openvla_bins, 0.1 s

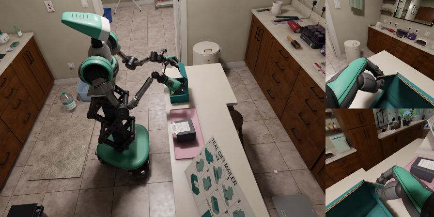R 147 -151 1558, 67 16 73, 58 50 -64, 0, tips 15 41 124, 24 53 125, 7 55 126, -10 43 56, -22 42 51. L 128 -321 1739, 72 66 19, -45 66 -60, 0, tips 15 -39 124, 23 -51 126, 6 -54 125, -10 -43 56, -22 -41 51. Base. Camera 2007, -8 -72 -68

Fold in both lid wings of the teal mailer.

127 127 129 129 135 134 0 128 128 128 128 128 128 128 128 128 128 128 128 128 128 128 127 130 126 127 121 121 0 128 128 128 128 128 128 128 128 128 128 128 128 128 128 128 128 128 128
